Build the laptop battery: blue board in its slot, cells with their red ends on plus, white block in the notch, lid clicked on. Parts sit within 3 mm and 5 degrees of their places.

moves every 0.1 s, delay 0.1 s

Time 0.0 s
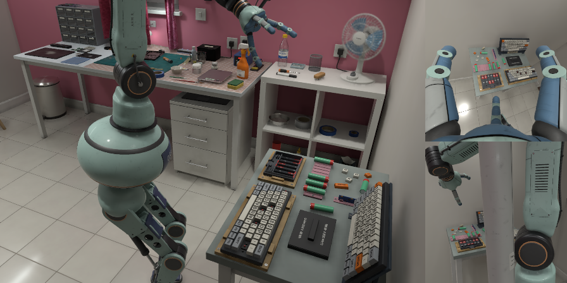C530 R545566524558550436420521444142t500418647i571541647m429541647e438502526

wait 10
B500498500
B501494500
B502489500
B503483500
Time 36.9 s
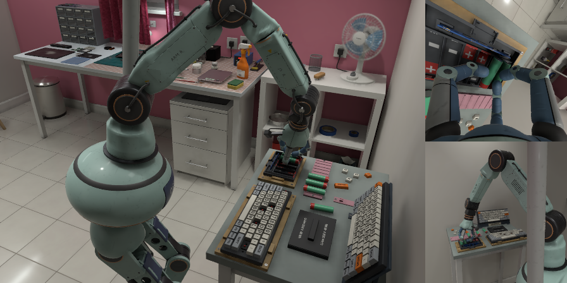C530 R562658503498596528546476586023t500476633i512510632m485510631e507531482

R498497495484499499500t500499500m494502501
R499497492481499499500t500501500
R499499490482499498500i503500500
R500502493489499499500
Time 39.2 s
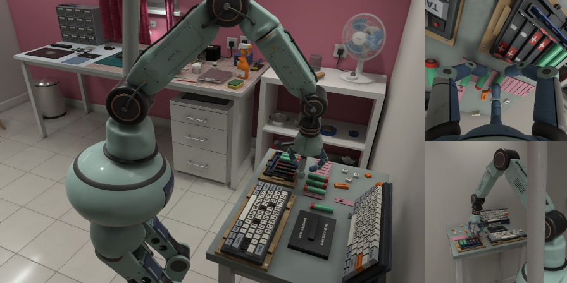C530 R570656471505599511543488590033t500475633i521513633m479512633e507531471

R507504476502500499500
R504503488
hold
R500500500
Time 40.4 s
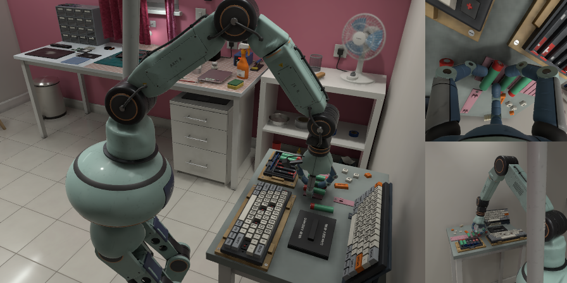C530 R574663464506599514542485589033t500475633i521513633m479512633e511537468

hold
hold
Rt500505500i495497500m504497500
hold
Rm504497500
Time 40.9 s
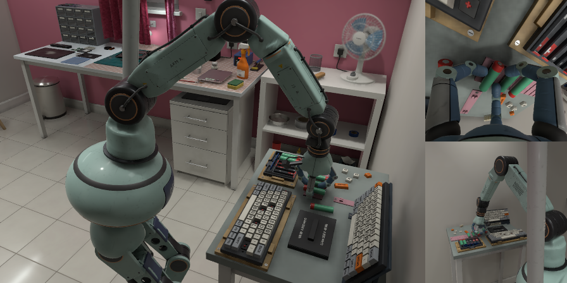C530 R574664464507599514542484589029t500478633i519511633m480511633e511537468

Rt500498500i495497500m505498500
Ri495497500m505498500
Rm505497499
Ri495497499m505497499
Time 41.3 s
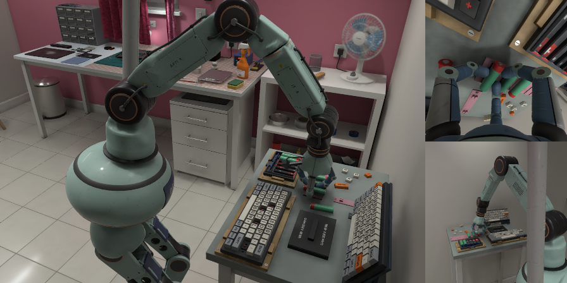C530 R574663464507599514542484589022t500477633i514508633m486509633e511537468

Ri495497500m504497500
Rm504497500
Ri495497500m504497500
Ri495496499m505497499
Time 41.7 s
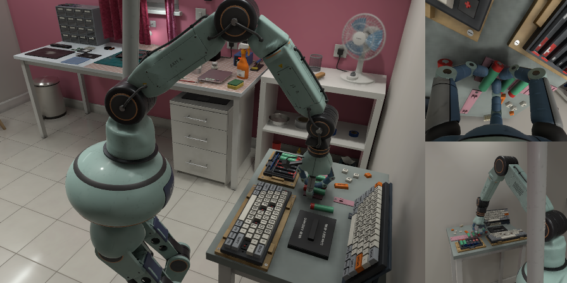C530 R574663464507599514542484589017t500476633i510507634m489507633e511537468

Ri495496499m505496499
Ri495495498m505496499
Rt500503499i498497498m503497499
Rt500506498i496496496m503497496
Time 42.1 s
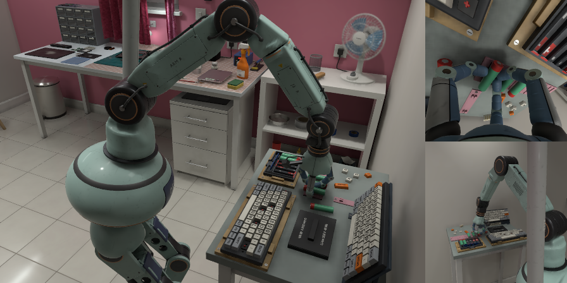C530 R574663464507599514542484589012t500476633i507506634m493506634e511537468

Rt500507497i495495495m504496495
R499500499
R499492501
R497484506501500501500
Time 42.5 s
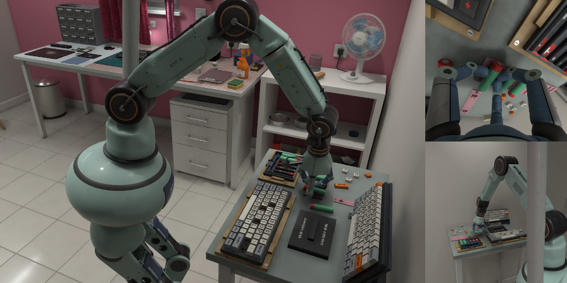C530 R574662464507599514542484589012t500477633i506506634m493506633e511536468

R492482520503500503500
R487485533504500504500
R484490541505500505500
R483494544506500506500
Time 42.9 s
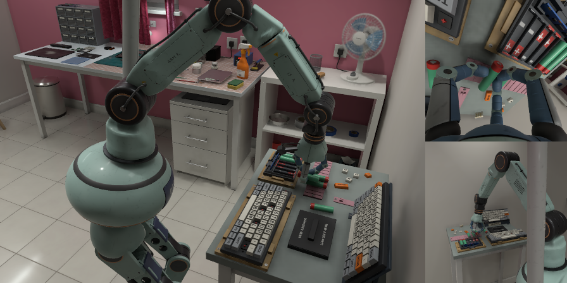C530 R568656477501598519543482588011t500477633i506506634m493506633e507531473

R483497543507500506500
R483499542506500506500
R487501533504500504500
R491502524503500503500
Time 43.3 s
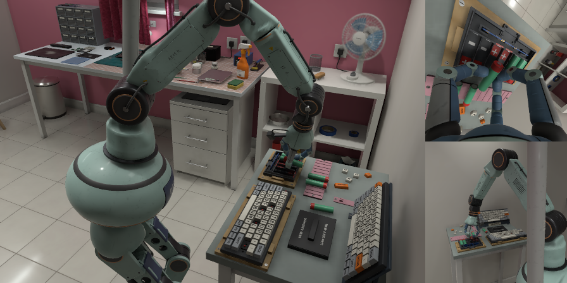C530 R561655495494596527545479587011t500477633i506506634m493506633e506530479

R494503514
R497503506
hold
hold
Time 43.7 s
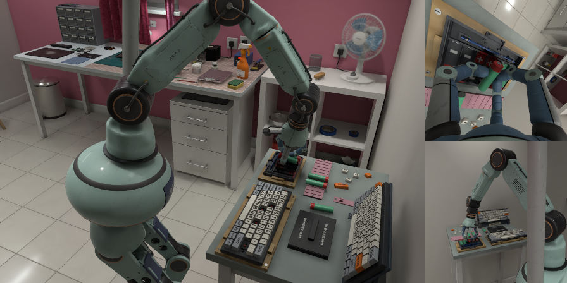C530 R559656499492596528545478586011t500477633i506506634m493506633e506530481

hold
R500501500502500496500
R499502500504500493500
R499503500503500495500
R500504500
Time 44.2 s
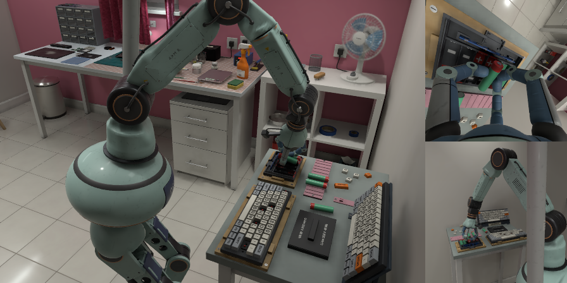C530 R559657499498595531544473586011t500477633i506506634m493506633e505529480

R501505500
R501505499
R501504499
R501502499
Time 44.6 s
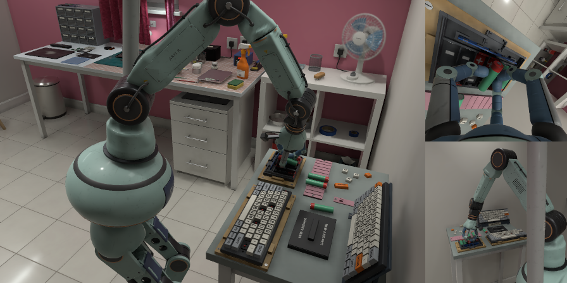C530 R560659499499595532544472586011t500477633i506506634m493506633e507531479

R502501499
R502500499
hold
R501500500
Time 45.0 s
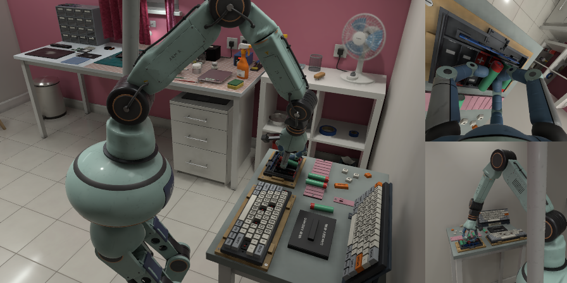C530 R560659498499595532544472586011t500477633i506506634m493506633e507531479

hold
R500500500
hold
Rt500504498i500498497m500498498
R500499500t500501499i508502499m492502499
R499498500498500499500t500499499i514506499m487505499
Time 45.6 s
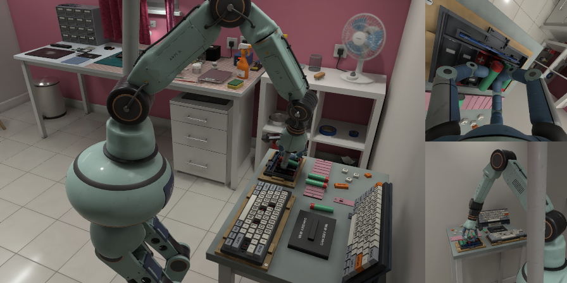C530 R560659498499595532544472586012t500477633i507507633m493507633e507531479

R499498500495499499500t500498500i514506500m486506500
R498497498489499500500t500498500i511505500
R499496494484499500500i505502500m496502501
R499497491481499499500i501500500
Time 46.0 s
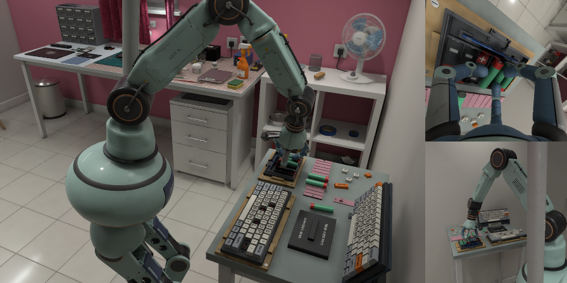C530 R560658497499598521542482589033t500476633i521513632m479512632e505529483

R499499490482499499500
R500502493489499500500
R500504497496500500500
R500506500
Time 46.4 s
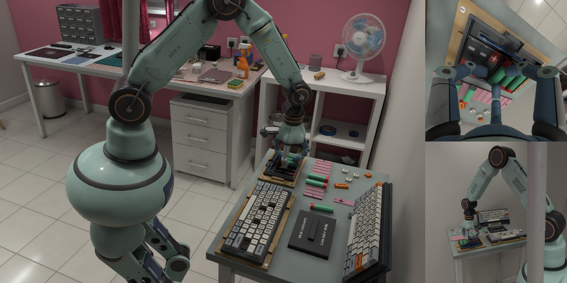C530 R560658493500600501541499591033t500475633i521512632m479512633e504528486

R500507500
R500508500
R500509500i500501502
Ri500502503
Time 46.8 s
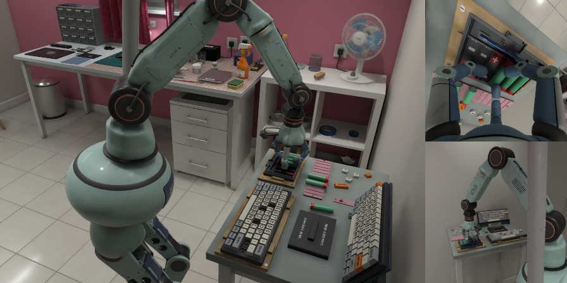C530 R560659493500600501541499591032t500475633i521511631m479512631e505529486

Rm499501503
Ri501503504
Ri501504504
R500505499i501504505m499502504
R501498493499500501500
R504491486498499501500i502504505m498502504
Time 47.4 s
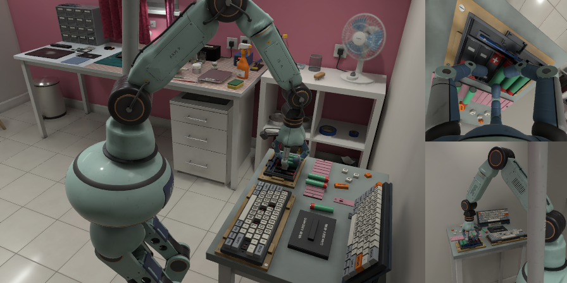C530 R560659493500600501541499591032t500475633i521512632m480512632e505529486

R509491472497499501500
R512494461497498501500i500499499m500499499
R513498456496497502500i499498497m501499498
R514500454495497502500m501499498
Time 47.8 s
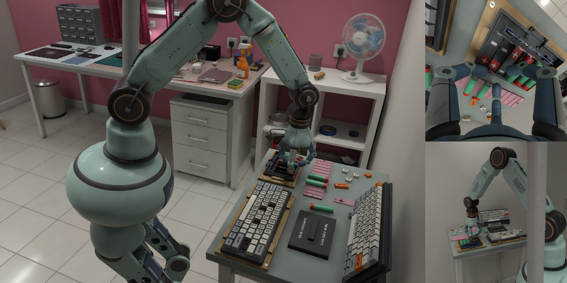C530 R564656480499600497539503592035t500475633i522514635m478513634e506530480

R514501455495497502500
R514501454495496502500
R514502454495497501500
R512504457495498501500
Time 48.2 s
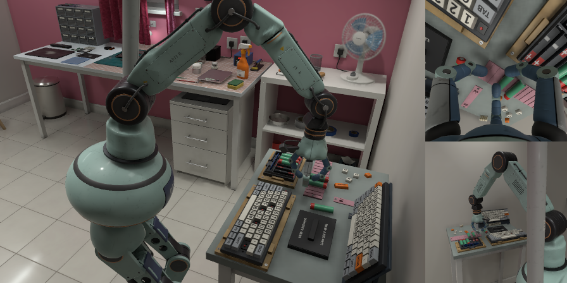C530 R570656459496599490534511594033t500475633i521513633m479512633e510535472

R509506466496498501500
R507507475
R504504487
hold
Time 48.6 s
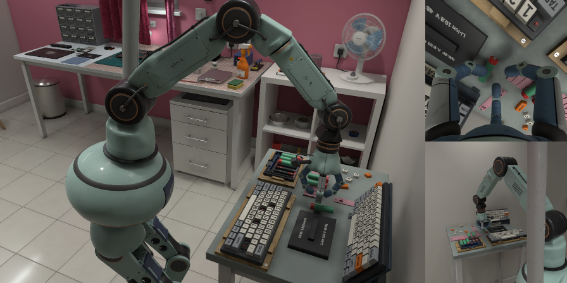C530 R574659446495599486532515594033t500475633i521513633m479512633e513539468

hold
hold
hold
hold
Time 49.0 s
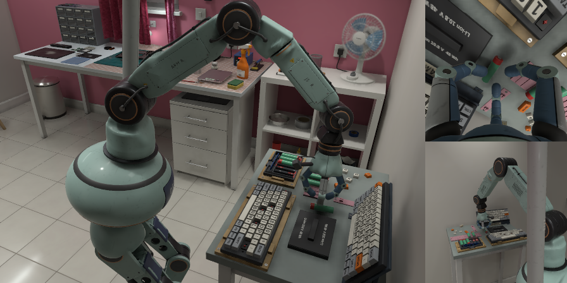C530 R574659445495599486532515594033t500475633i521513633m479512633e513539468

R500510499
R500518499499499500500
R500517498
R500511499
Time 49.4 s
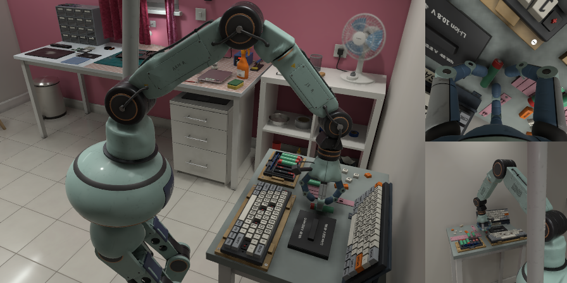C530 R574664445495599485531516594033t500475633i521513633m479512633e515542467

R500506499
hold
R500500500
hold
Rt500505500i496497500m504497500
hold
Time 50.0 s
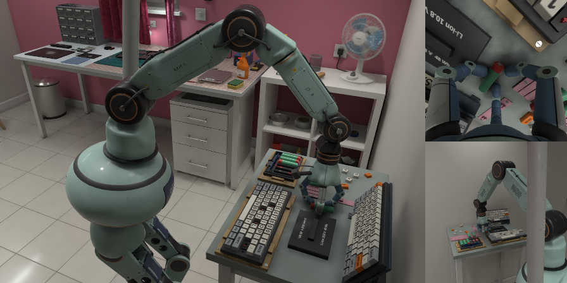C530 R574666445495599485531516594033t500475633i521513633m479512633e516543467

Ri496497500m504497500
Rt500499500i495497500m505497500
hold
Ri495497499m505497499
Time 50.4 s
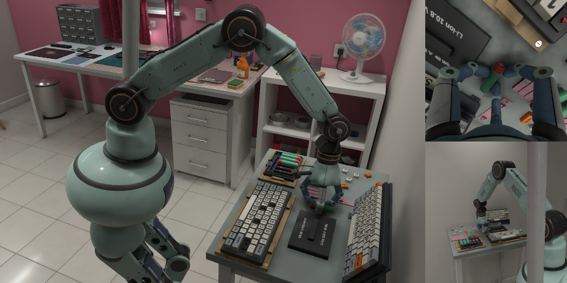C530 R574666445495599485531516594024t500478633i516510633m484510633e516543467

Ri495497499m505497499
Ri495497500m505497500
Ri496497500m504497500
Ri495497500m505497500
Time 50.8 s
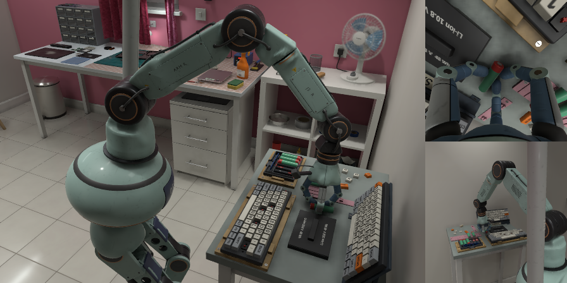C530 R574666445495599485531516594018t500476633i512507633m488507633e516543467

Ri495496499m505496499
Rt500501499i495496499m505496499
Ri495496499m505496499
Rt500505498i498498497m502498497
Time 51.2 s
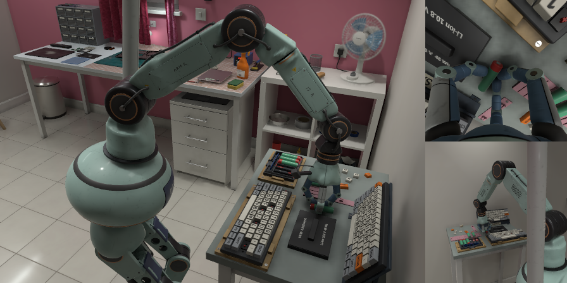C530 R574666445495599485531516594013t500475634i508505634m492505634e516543467

Rt500508497i496497495m504497495
hold
R500499500
R499491502501500500500
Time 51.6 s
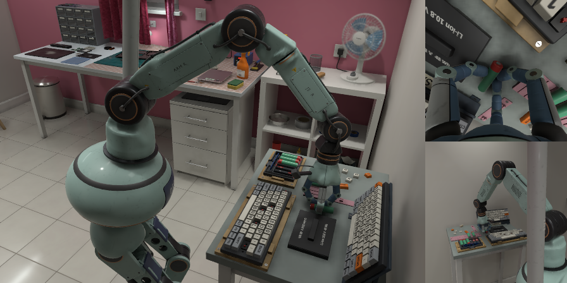C530 R574666445495599485531516594012t500476633i507506633m493506633e516543467

R498482507502501500500
R493480521505502501500
R487483535509503502500
R485487544512504501500
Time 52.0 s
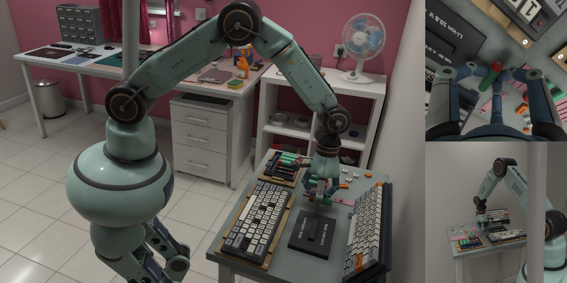C530 R572659451494599490533511594012t500477633i507506633m493506633e511537470

R484491547514505501500
R483494547515505502500
R483496549515506502500
R483498548514505501500
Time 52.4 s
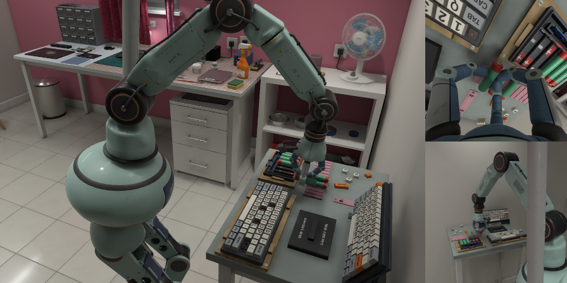C530 R564655472492599511540493592012t500477633i507506633m493506633e507531474

R484500545513504500500
R487502537510503501500
R491502528506502501500
R495502517
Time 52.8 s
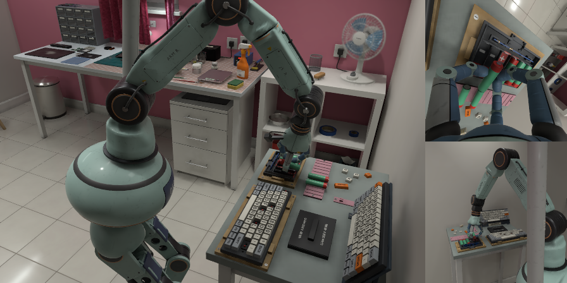C530 R558655490492596526545480587012t500477633i507506633m493506633e505529477

R497502508
R499501502501500500500
R500500500
hold
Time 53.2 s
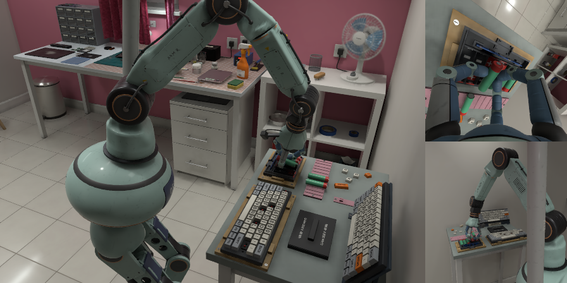C530 R557656494493596528545478586012t500477633i507506633m493506633e505529478

hold
R500504500502501498500
R500507500504502497500
R500507500503501497500
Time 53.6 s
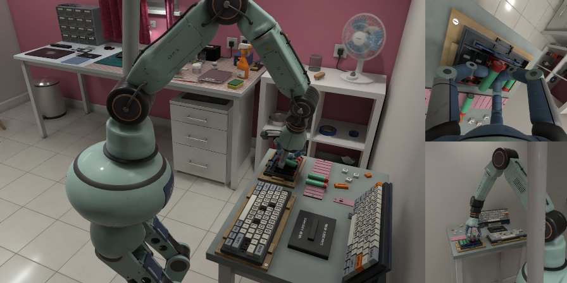C530 R557657494494595530546475585012t500477633i507506633m493506633e506530477

R501505500
R501503500
R502502499
R502501499
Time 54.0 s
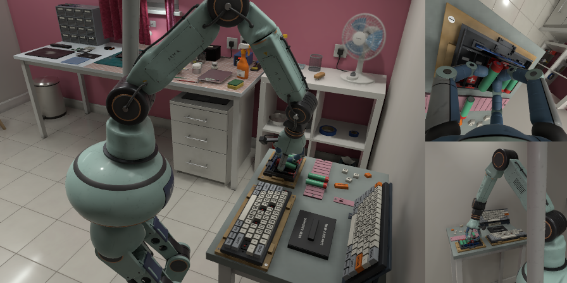C530 R557659494497595532546473585012t500477633i507506633m493506633e506530477

R502500499
R501500499
hold
hold
